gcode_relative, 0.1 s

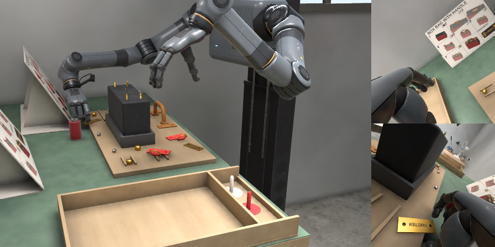R 636 -246 19, -5 16 -99, 28 95 14, 27, tips 17 16 108, 27 76 109, 6 43 74, -13 40 66. L 616 328 291, 0 0 -100, -99 17 0, 96, tips 17 13 122, 29 -106 123, 6 -107 125, -18 -107 121. Base. Camera 1210 1171 519, -57 -76 -32, -80 59 1

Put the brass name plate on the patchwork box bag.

T1 G91 G1 X-0.9 Y0.1 Z3.3 A-0.3 B0.1 C0.5 S27.3
